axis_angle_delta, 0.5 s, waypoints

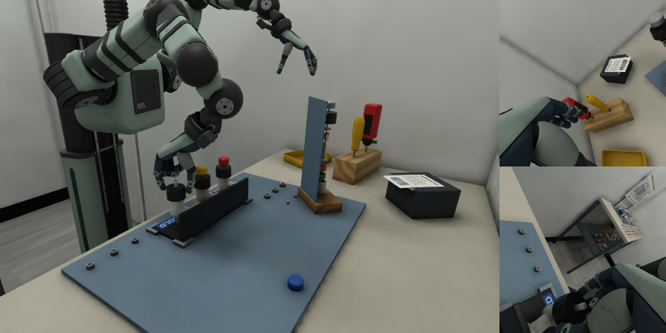R 407 -337 108, 0 0 -100, -100 -6 0, 27, tips 13 12 104, 13 66 105, 5 36 62, -9 33 55. L 571 114 319, 0 0 -100, -100 0 0, 81, tips 13 10 103, 18 -89 104, 3 -89 105, -11 -90 102. Base. Camera 691 -817 352, -25 91 -34, 96 27 2

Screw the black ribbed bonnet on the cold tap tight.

right position: 0.0 0.0 -0.1; rotation: -0.82 -0.09 -0.57 0.1; gripper: 0.6; thumb: 0.0 0.8 0.0; index: 0.0 -0.9 -0.1; middle: 0.0 0.0 -0.2; ring: 0.0 0.0 -0.1
left position: 0.0 0.1 0.0; rotation: -0.97 -0.24 0.08 0.1
base: 0.0 0.0 0.0
